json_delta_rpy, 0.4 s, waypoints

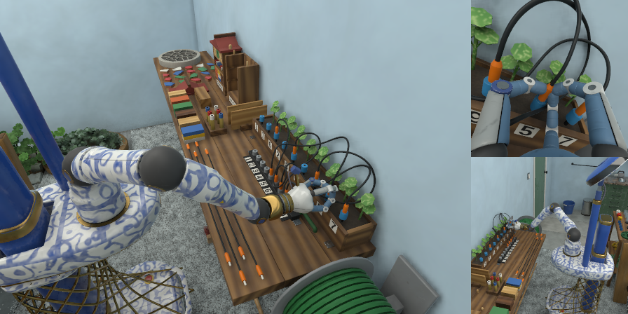R 744 -225 136, 100 -1 0, -1 -100 -3, 6, tips 0 -13 131, 8 8 132, -2 8 132. Base. Camera 279 -726 750, 24 76 -61, 95 -32 -3

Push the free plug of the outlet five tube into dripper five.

{"arm": {"position": {"x": 1.2, "y": -0.9, "z": 0.7}, "rotation": {"roll": 0.0, "pitch": -0.3, "yaw": -0.1}, "grip": 0.26, "thumb": {"thumb_x": 0.0, "thumb_y": -13.3, "thumb_z": 2.0}, "index": {"index_x": 15.7, "index_y": 5.2, "index_z": 0.1}, "middle": {"middle_x": -20.9, "middle_y": 6.9, "middle_z": 0.6}}, "base": {"forward": 0.1, "left": -0.2, "turn_left": 0.0}}
